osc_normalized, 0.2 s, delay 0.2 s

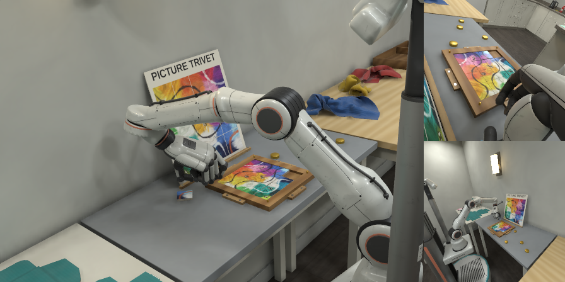R 646 75 862, 18 -19 -97, -69 -73 2, 29, tips 23 31 156, 23 102 157, 9 62 105, -14 57 94, -31 56 84. Base. Camera -380 777 1528, 74 -54 -40, -62 -78 -8

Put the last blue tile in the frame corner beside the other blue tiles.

[0.042, 0.088, -0.066, 0.007, -0.001, 0.062, 0.58, 0.000, 0.000, 0.000, 0.000, 0.000, 0.000, 0.000, 0.000, 0.000, 0.000, 0.000, 0.000, 0.000, 0.000, 0.000, 0.000, 0.000, 0.000]
